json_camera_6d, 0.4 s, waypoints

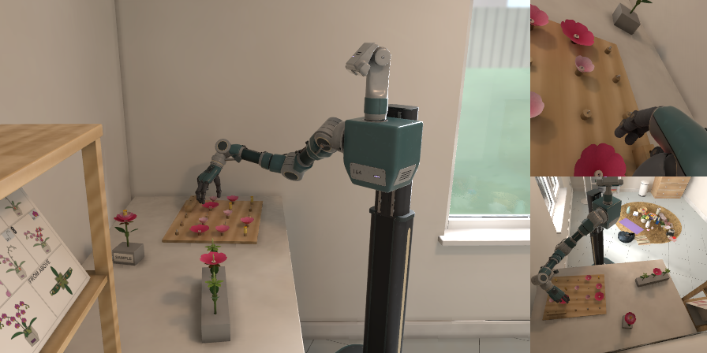R -233 91 2038, 0 96 28, -65 21 -73, 82, tips 15 -2 124, 24 95 125, 6 95 125, -10 40 66, -22 39 59. Base. Camera 727, 0 -96 -28
{"arm": {"position": [-0.233, 0.091, 2.038], "rotation": [0.761, 0.185, -0.621, -0.648, 0.215, -0.731], "gripper": 0.082, "thumb": [0.015, -0.002, 0.124], "index": [0.024, 0.095, 0.125], "middle": [0.006, 0.095, 0.125], "ring": [-0.010, 0.040, 0.066], "little": [-0.022, 0.039, 0.059]}, "base": [0.000, 0.000, 0.000]}

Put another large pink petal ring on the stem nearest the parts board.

{"arm": {"position": [-0.233, 0.117, 2.045], "rotation": [0.756, 0.192, -0.626, -0.655, 0.207, -0.727], "gripper": 0.082, "thumb": [0.015, -0.002, 0.124], "index": [0.024, 0.096, 0.125], "middle": [0.006, 0.095, 0.125], "ring": [-0.010, 0.040, 0.066], "little": [-0.021, 0.039, 0.059]}, "base": [0.000, 0.000, 0.000]}
